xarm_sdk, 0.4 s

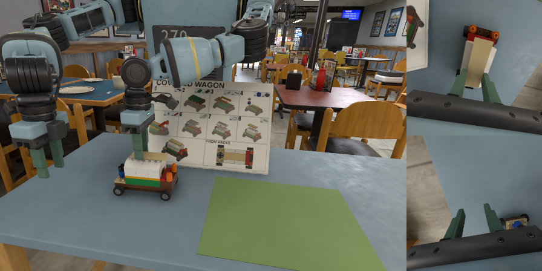R 584 -250 116, 1 -1 -100, -100 5 -1, 40. L 475 -72 116, 2 0 -100, 100 -4 2, 31. Base. Camera 1044 137 401, -92 -7 -37, -9 100 2
right.set_servo_cartesian([584.4, -249.9, 116.1, -179.6, -0.5, -92.6])
right.set_gripper_position(307)
left.set_servo_cartesian([475.1, -72.4, 115.9, 178.7, 0.0, 87.9])
left.set_gripper_position(238)
base.move(0.0, 0.0, 0.0)

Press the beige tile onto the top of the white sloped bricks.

right.set_servo_cartesian([584.4, -250.1, 115.8, -179.6, -0.5, -92.6])
left.set_servo_cartesian([476.7, -72.4, 111.5, 178.8, 0.1, 87.9])
left.set_gripper_position(5)
base.move(0.0, -0.1, 0.0)
